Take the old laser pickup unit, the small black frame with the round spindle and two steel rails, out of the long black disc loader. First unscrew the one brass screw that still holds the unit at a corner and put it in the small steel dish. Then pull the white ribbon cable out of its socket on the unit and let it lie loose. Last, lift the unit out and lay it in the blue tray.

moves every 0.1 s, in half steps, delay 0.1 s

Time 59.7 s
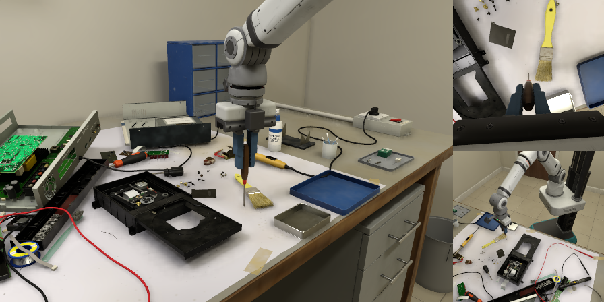C520 R510566420500600500590500544016e555468349

R476518545505500502500
R473526553508500504500
R472534555508500504500
R475538552508500504500
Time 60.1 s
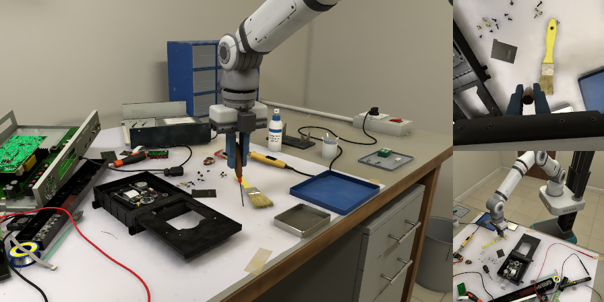C520 R505570428499600503590500544016e552475354

R477544547508500504500
R480548539508500505500
R484550532508500504500
R488548526508500504500
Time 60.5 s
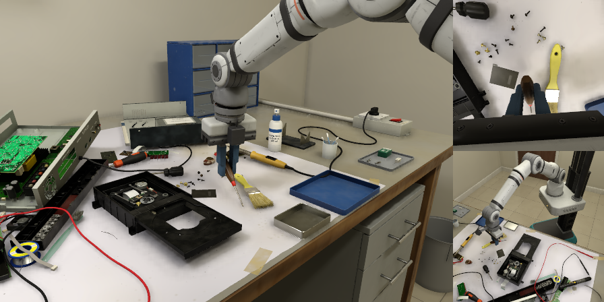C520 R500579438496600508590500544016e548486360

R491540516
R495526510503500503500
R498514505
R500504500502500499510
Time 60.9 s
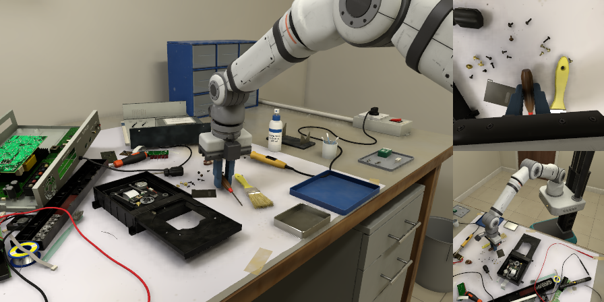C520 R498588442494599512590500544016e547492363

R502500499500500500509
hold
R500500500500500500500
hold
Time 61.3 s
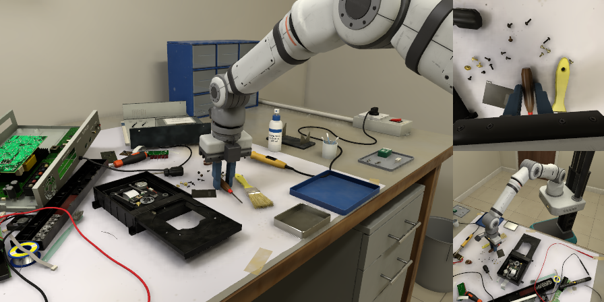C520 R499588443494599512590500544025e547492364

hold
hold
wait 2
R501492497
R501482497
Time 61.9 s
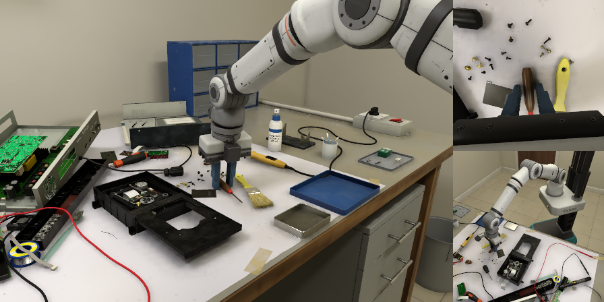C520 R498588443494599512590500544025e547493363

R501464497
R499448496
R487444488500504500500
R472454476497508499497
